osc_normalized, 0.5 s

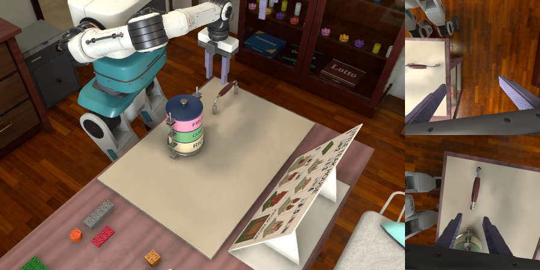R 383 22 183, -1 0 -100, 99 -15 -1, 50. L 440 350 303, 0 0 -100, 0 100 0, 128. Camera 816 -935 1010, -31 61 -73, 89 45 0

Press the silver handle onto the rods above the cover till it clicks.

[0.054, 0.384, -0.261, -0.007, -0.003, -0.028, 0.21, 0.000, 0.000, 0.000, 0.000, 0.000, 0.000, -1.00]
